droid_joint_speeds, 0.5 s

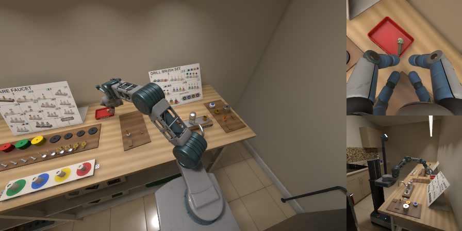R joints -3 -36 41 69 5 35 122, 733 382 117, 49 30 -82, 12 -95 -29, 32, tips 0 -26 157, 25 0 157, 0 26 157, -25 0 158. Torso joints 571. Base. Head -16 47. Camera 16 141 682, 65 -19 -73, -28 -96 0

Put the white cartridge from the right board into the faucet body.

[0.34, -0.29, -0.63, 0.69, 0.08, 0.12, -0.79, 0.80, 0.000, 0.000, 0.000, 0.000, 0.000, 0.000, 0.000, 0.000, 0.000, 0.000, 0.000, 0.000, 0.000, 0.000, 0.000, 0.000, 0.00, 0.00]
